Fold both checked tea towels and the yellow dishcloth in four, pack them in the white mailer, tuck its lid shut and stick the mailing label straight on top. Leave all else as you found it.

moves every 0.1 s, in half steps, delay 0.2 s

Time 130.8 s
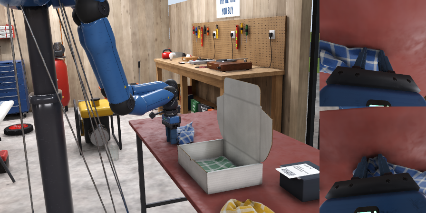C513 R508634629501600500458500591032e462569564 L510634684501600500494500600027e436570654

R501506504498500501490 L499506496498500501490
R500506500501500502490 L499506498498500501490
R500504497501500502490 L499506498498502501490
R500504497498500501490 L499506498501502502491
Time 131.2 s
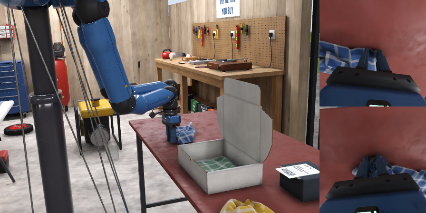C513 R508634631501600500458500591023e462569565 L509634683501600500493500600018e435571653

R499506498498500501490 L499506498501500502491
R500506500498500501493 L499506498498500501491
R500504500498498501493
hold
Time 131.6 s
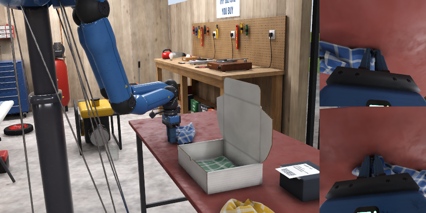C513 R508634631500600500459500591006e462569565 L509634683501600500493500600008e435571653

R500506497500500500500 L499506498498500501495
hold
hold
hold
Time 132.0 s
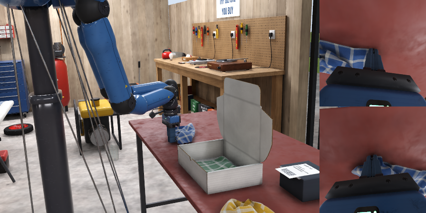C513 R508634631501600500458500591005e462569565 L509634683501600500493500600003e435571653

hold
R504480499500504500500 L507480499500504500500
R513454500502512499500 L518454500500506497500
R525436502506522495495 L538436502504510492500
R533428501509532489500 L552428500504516489500
R538426502511538488500 L562424500503518485500
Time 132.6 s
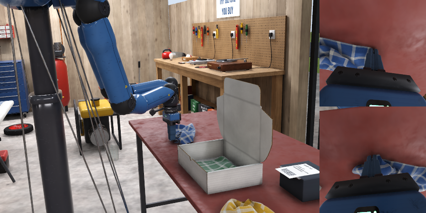C513 R509629631501600501462500592004e462569565 L511629683502600500495500600003e436571653

R542426504511542488500 L570422499504520483500
R545424504513542487500 L572422499506522482500
R545422501514542486500 L574422498505520481500
R543420495514540486500 L570420491505520481500
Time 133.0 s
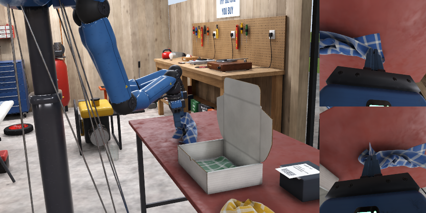C513 R517613631511599508489494599003e463569564 L525613683513599502509497600003e443568655

R541418489514536486500 L567418483506520479500
R536416483516530484500 L564416477508518478500
R532416479516524482500 L561416473508516478500
R529416473516520482500 L557414465508516478500
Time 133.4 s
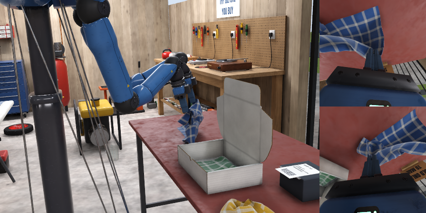C513 R528592630526595514520480596003e466568565 L542593681530595504524489596003e454564656

R528414468516518482500 L553412461508514475500
R526412465516516479500 L552410459509514474500
R525412464516514479500 L552412456509514474500
R525412464516512479500 L551412455508514475500
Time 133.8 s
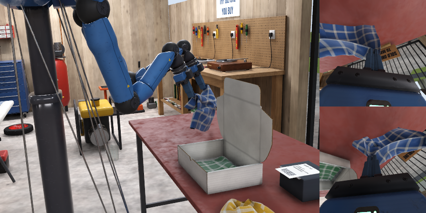C513 R534573624542588521530465589003e466568563 L555573673547588505532478592003e460561654

R523418468516512482500 L546418459508512478500
R515450480509508489500 L528448474506508485500
R505484493 L509482492
hold
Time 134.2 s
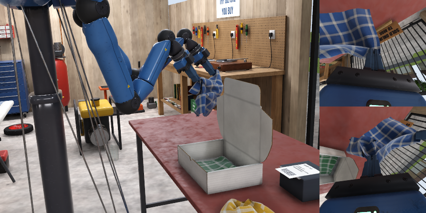C513 R539555616556578526532450581003e468568563 L565555664562579505536466587003e466557652

hold
R498500501
hold
R500500500502500499500
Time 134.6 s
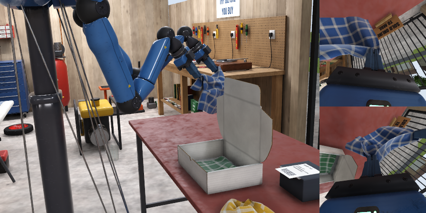C513 R540554616557578526532450580003e468568563 L566554664563578505536465587003e466557652

R500500500
hold
hold
hold
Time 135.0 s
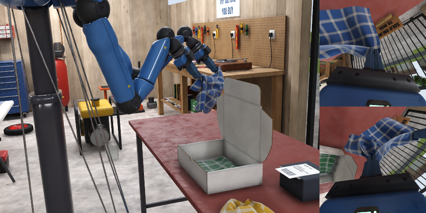C513 R540555616557578527532449580003e468568563 L566554664563578505536465587003e466557652

hold
hold
hold
hold
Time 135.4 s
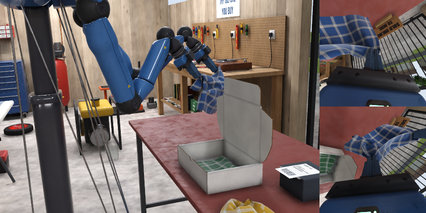C513 R540555616557578527532449580003e468568563 L566554664563578505536465587003e466557652

hold
hold
hold
hold
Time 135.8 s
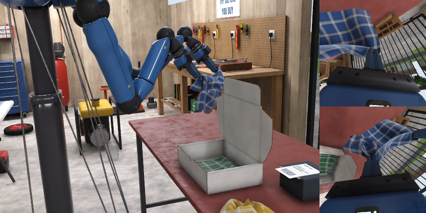C513 R540555616557578527532449580003e468568563 L566554664563578505536465587003e466557652

hold
hold
hold
hold
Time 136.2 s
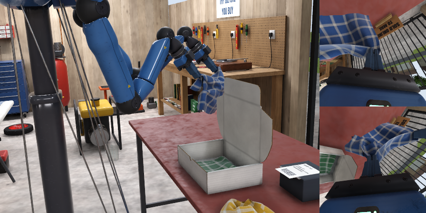C513 R540555616557578527532449580003e468568563 L566554664563578505536465587003e466557652

hold
hold
hold
hold
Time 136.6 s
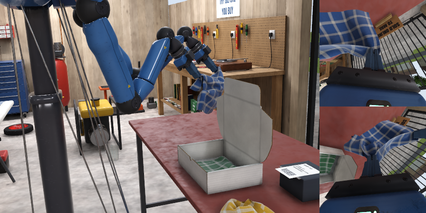C513 R540555616557578527532449580003e468568563 L566554664563578505536465587003e466557652

hold
hold
hold
hold
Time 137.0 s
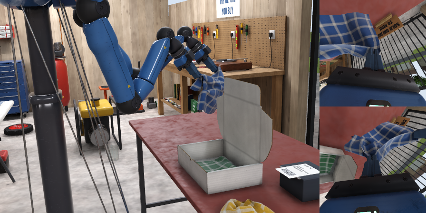C513 R540555616557578527532449580003e468568563 L566554664563578505536465587003e466557652

hold
hold
hold
hold
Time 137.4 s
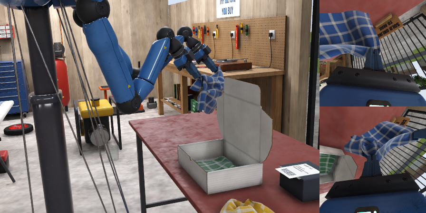C513 R540555616557578527532449580003e468568563 L566554664563578505536465587003e466557652

hold
hold
hold
hold
hold
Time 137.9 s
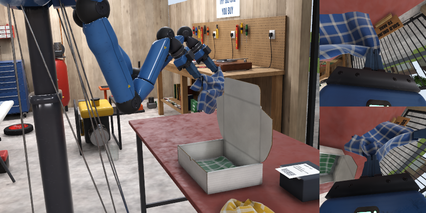C513 R540555616557578527532449580003e468568563 L566554664563578505536465587003e466557652

hold
R498528491497500505500 L503528500499500506500
R494556487495500509500 L503558503499500511500
R488566492495500512500 L496566508499500514500
R480564501493502514500 L487562516499500514500
R470560514493500514500 L475560523499500514500
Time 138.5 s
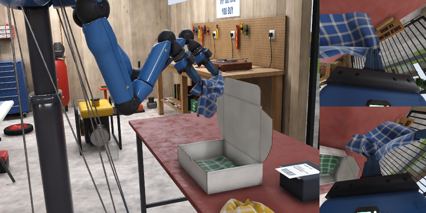C513 R539561615554580525533452581003e466569560 L566561664559581505538467587003e466558652

R462558526494500515500 L465558529500500516500
R457556533494500515500 L459556535498500517500
R454558536493500516500 L457558536498500517500
R455560537493500516500 L455560540498500517500
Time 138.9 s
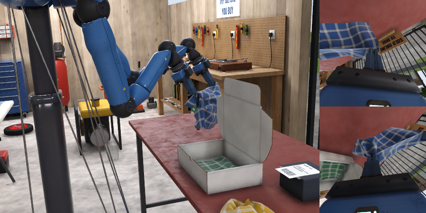C513 R532576618544588520539461583003e461570559 L560576670548588504541473587003e461560654

R458560540494500515500 L457560542498500517500
R458560543494500515500 L457562542498500517500
R457562542494500515500 L457562542500500516500
R457562542494500515500 L457562542500500516500
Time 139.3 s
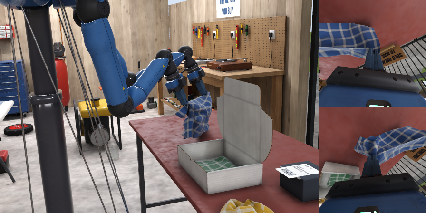C513 R524588626535592516543470585003e460570560 L552588677538592503544479587003e457562656

R457562542493500514500 L457562542498500517500
R457562542493500514500 L458562543498500517500
R457562542494500515500 L458562543500500516500
R458560543496500514500 L458560543500500513500
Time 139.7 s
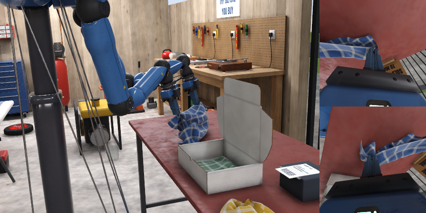C513 R514602635524596510546479586003e460569564 L542602687526596502546486587003e454564659

R458560543495500512500 L458560543500500513500
R456558544496500511500 L458560543499500514500
R458558543496500511500 L457558542499500511500
R460554539496500511500 L458554540501500510500
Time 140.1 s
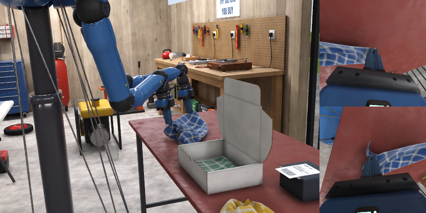C513 R505616645514599506548488587003e460567571 L533616696516599501548491587003e451564662

R461546538498500510500 L461548538501500510500
R464536532498500507500 L466536534499500508500
R469526526 L471526527
R482514515501500502500 L482514515
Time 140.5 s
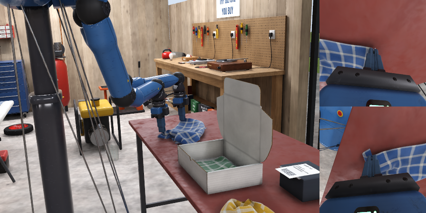C513 R496628654507600502548495587003e461564579 L524628705507600501548496588003e450564665

hold
R500498500
hold
hold
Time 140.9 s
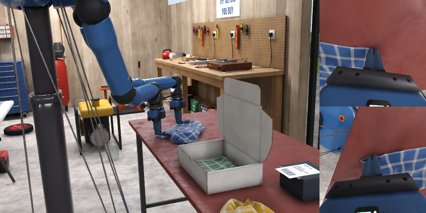C513 R491632658505600502548496587003e461563582 L519632709506600500548497588003e449564666

hold
L498500501
R501500502
hold
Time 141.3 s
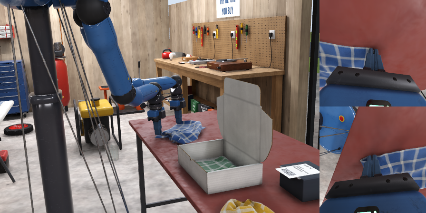C513 R491632658505600502548496587003e461563582 L520632709505600500548497588003e449564666

hold
L501500502
R500500500498500501500
L500498500
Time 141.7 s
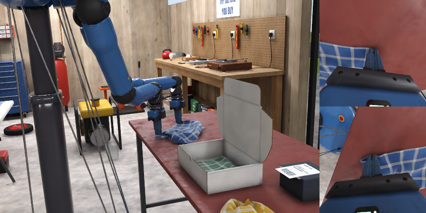C513 R492632658505600502548496587003e461562582 L519632709505600500548497588003e449564667

hold
hold
hold
R512468490502500496500 L515468490500500497500
R527436480504500492500 L529436481501500492500
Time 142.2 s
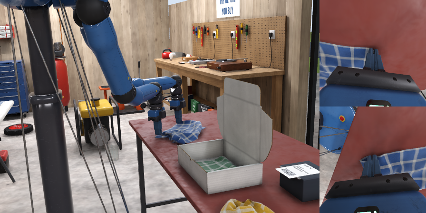C513 R492632658504600502548496587003e461562583 L520632709505600500548497588003e449564667

R532424473505500491500 L532424476501500489500
R532426473504500489500 L532426473499500490500
R534426475504500489500 L535426476499500490500
R538426476504500489500 L538428476501500489500
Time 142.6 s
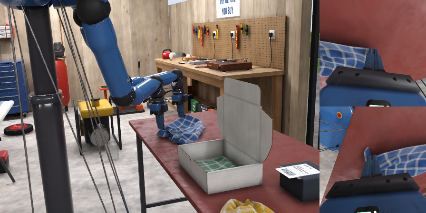C513 R497619654510599505548490587003e460565576 L525619705512599501548493588003e450564665

R541428474504500489500 L542428475501500486500
R547428472504500486500 L548426473500500484500
R551426470506500485500 L552426469500500484500
R556426467507500484500 L556426467500500482500
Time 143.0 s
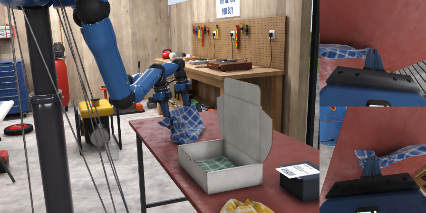C513 R505605649518598509547484587003e461566573 L533605701520598502547489588003e452564664

R561426464507500481500 L560426466502500480500
R564428465507500481500 L564426465503500479500
R566430463507500481500 L569430464502500477500
R570432462507500481500 L570432462500500479500
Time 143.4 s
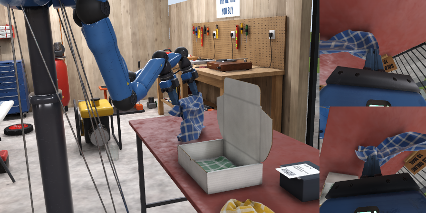C513 R517588642530594514544473586003e463567571 L545588693533594503545482588003e457561663

R572438461507500481500 L572438461502500480500
R575442458509502482500 L575444458502500480500
R578448456507502484500 L578448456502500483500
R581452456506500485500 L579452455502500483500
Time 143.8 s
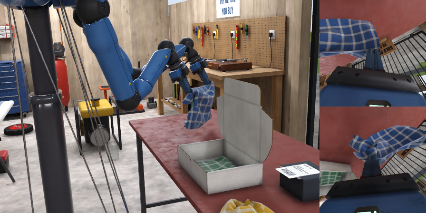C513 R532573633543588520539462584003e467566569 L561573685547588504541474587003e465557661

R583456456506500485500 L582454455502500483500
R579460457507500486500 L578460459500502484500
R546476474505500491500 L546476474
R514492491 L514492491502500496500
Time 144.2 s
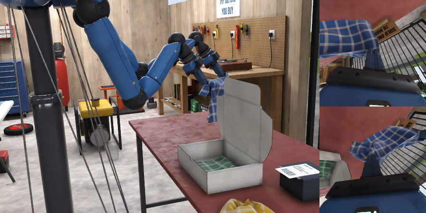C513 R550563623552582524535454582003e474565567 L579563675558582505538468587003e475550657

R497498500
hold
hold
L500500500
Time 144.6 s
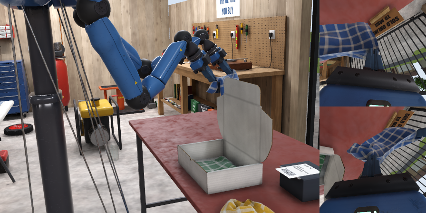C513 R556559620556579526533451581003e476565566 L585560672561579505537466587003e478547656

hold
hold
hold
hold
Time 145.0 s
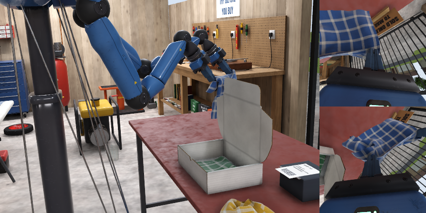C513 R556560620556579526533451581003e476565566 L585560672561579505537466587003e478547656

hold
hold
hold
hold
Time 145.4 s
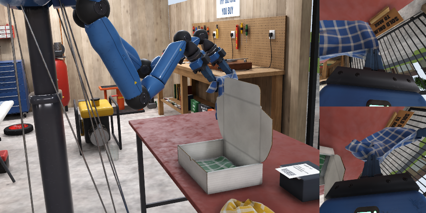C513 R556559620556579526533451581003e476565566 L585560672561579505537466587003e478547656

hold
hold
hold
hold
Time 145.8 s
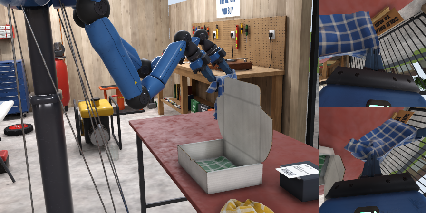C513 R556560620556579526533451581003e476565566 L585560672561579505537466587003e478547656

hold
hold
hold
hold
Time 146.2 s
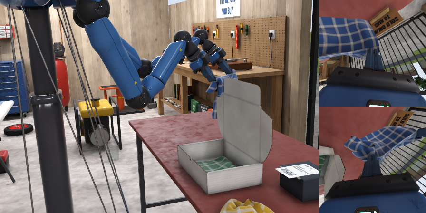C513 R556560620556579526533451581003e476565566 L585560672561579505537466587003e478547656

hold
hold
hold
hold
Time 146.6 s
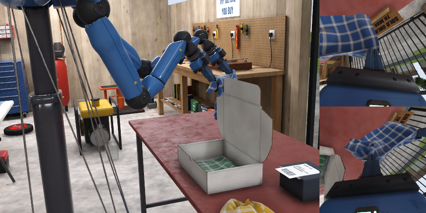C513 R556560620556579526533451581003e476565566 L585560672561579505537466587003e478547656

hold
hold
hold
hold
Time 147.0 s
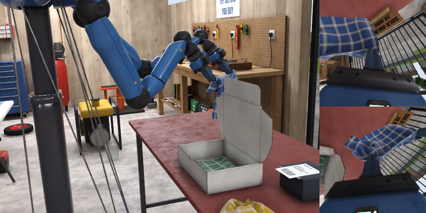C513 R556560620556579526533451581003e476565566 L585560672561579505537466587003e478547656

hold
hold
R498530501496500508500 L498530501499500508500
R494558502493500516500 L494558502498500517500
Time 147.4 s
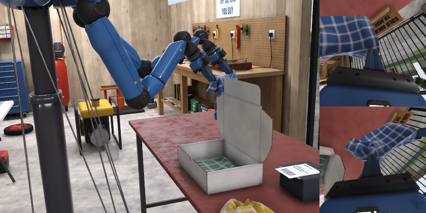C513 R556560620556579526533451581003e476565566 L585560672561579505537466587003e478547656

R487564506491500518500 L488562507498500520500
R478556511493500516500 L477554514500500518500
R464544520493500514500 L464542520500500516500
R452532527495500512500 L451532525499500514500
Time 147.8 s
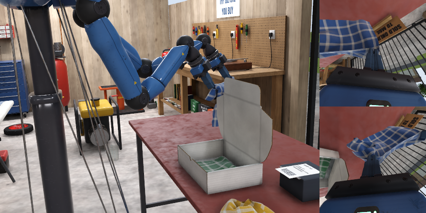C513 R555569621548585522537458583003e476565566 L583569673553585504540471587003e478547656

R443522529495500509500 L443522529498500510500
R440518532496500508500 L440520532499500508500
R439522533496500508500 L439522533499500508500
R439528533496500508500 L439528533498500510500
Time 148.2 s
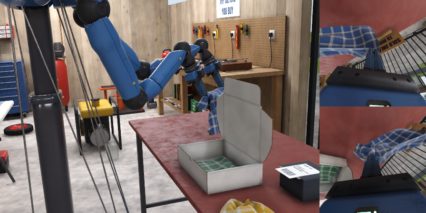C513 R545577626540590518541465584003e473565568 L574577678544590504543476587003e474550659

R437534534496500511500 L437534534499500511500
R436538535496500514500 L437540534500500513500
R437546534496500514500 L437548534499500514500
R437554534497500515500 L437554537499500514500
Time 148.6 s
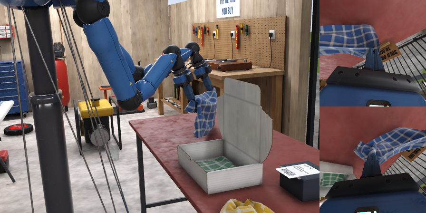C513 R530585635533593515543471585003e467566570 L558585686536593503545480587003e464557661

R437560534500498516500 L437560534500500516500
R437564534501498517500 L439564533500500516500
R439566533500500518500 L439566533500500516500
R440566532500500518500 L439566533499500514500
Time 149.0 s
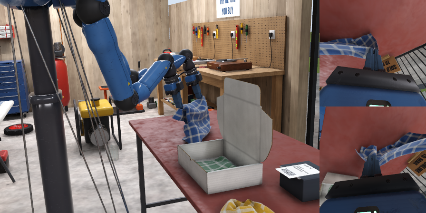C513 R516597642522597513546478586003e463567570 L544597694526597502547486587003e457561663

R439566533503498519500 L439568533499498514500
R439566533504498517500 L440566534499498514500
R439566533504498517500 L439568533499500514500
R439566533507498518500 L440566532500500513500
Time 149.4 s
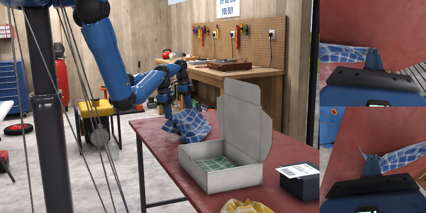C513 R502613650508599514548484586003e461567572 L531612701515599501547492588003e451564664

R445560531506500516500 L442560530499500511500
R448554528504498515500 L446552529499500508500
R454540526505498512500 L454540526501500507500
R463528521505500509500 L463530521501500507500
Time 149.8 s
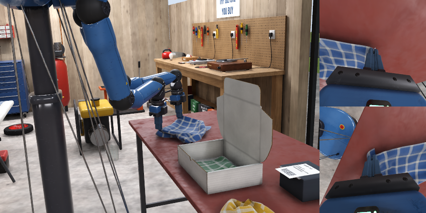C513 R489627657496598517549488586003e460566574 L518627708506600500548497588003e446565666

R479514512 L478516511
hold
hold
hold
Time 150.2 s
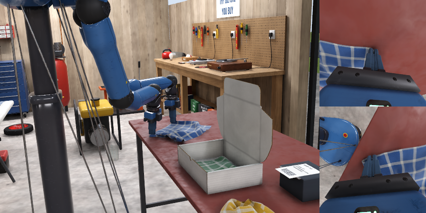C513 R483632660490598519549488586003e459566575 L511632712502600500548499588003e445566666

hold
hold
R500500500498500501526 L500498500500500500526
hold
hold
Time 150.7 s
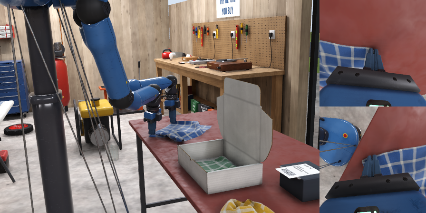C513 R483632660490598519549488586003e459566575 L511632712502600500548499588003e445566666

hold
hold
hold
R500484500 L500486500
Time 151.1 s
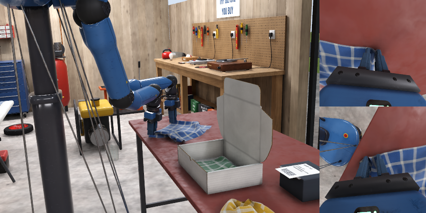C513 R483632660490598519549489586028e459566576 L511632712502600500548499588025e445566666

R502460499 L499462498
R512448495500500497500 L495446494
R528448490498500494500 L490446488502500499500
R546452483496500493504 L483452480504500499504
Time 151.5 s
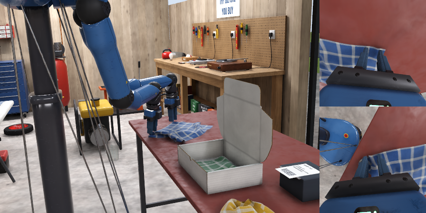C513 R483628660490598519549489586029e459566575 L511628712502600500548499588029e445566666

R563456476494500490500 L478458471507500499500
R576462473493500488508 L475462464509500498508
R583464472493500488500 L471466459507500496500
R586464475493500488511 L470466452506500498503
